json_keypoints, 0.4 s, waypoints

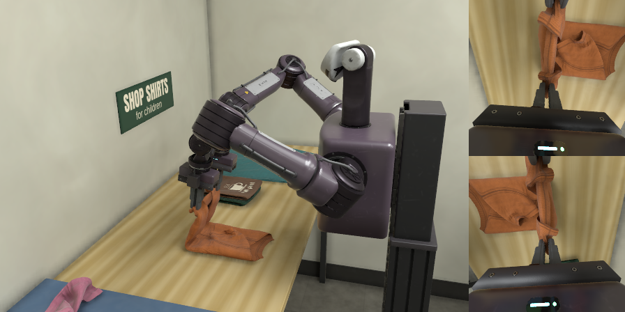R 490 -92 941, 17 0 -99, 98 -5 17, 7. L 499 48 940, 17 -1 -98, -98 6 -17, 7. Base. Camera -18 1158 1539, 31 -89 -35, -95 -32 -4
{"right": {"points": [470.0, -92.2, 1058.9, 477.2, -91.8, 938.4, 503.8, -93.0, 943.0]}, "left": {"points": [478.6, 49.2, 1058.4, 486.2, 49.0, 937.8, 512.5, 47.4, 942.5]}, "base": [0.0, 0.0, 0.000]}

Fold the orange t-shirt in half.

{"right": {"points": [476.9, -91.6, 1054.6, 485.0, -91.9, 934.3, 509.3, -93.0, 938.4]}, "left": {"points": [485.7, 49.8, 1054.1, 493.7, 49.6, 933.8, 517.8, 48.2, 937.9]}, "base": [-21.5, 0.1, -0.001]}
